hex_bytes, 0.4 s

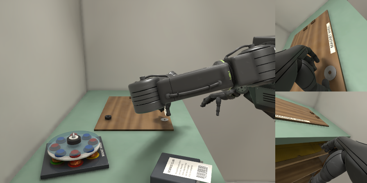R 370 417 1117, -35 93 -3, -58 -20 79, 81, tips 13 -10 103, 18 89 104, 3 90 105, -11 90 102, -24 88 86. L 120 392 990, 0 100 -1, 37 0 -93, 28, tips 13 -11 90, 13 -68 92, 5 -36 63, -8 -34 56, -18 -33 50. Base. Camera 430, 0 27 96, 100 1 0

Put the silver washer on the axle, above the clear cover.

8008008008008008000008008008008008008008008008008008008008008008007FB80181D800800800A63800800800800800800800800800800800800800800800800800800
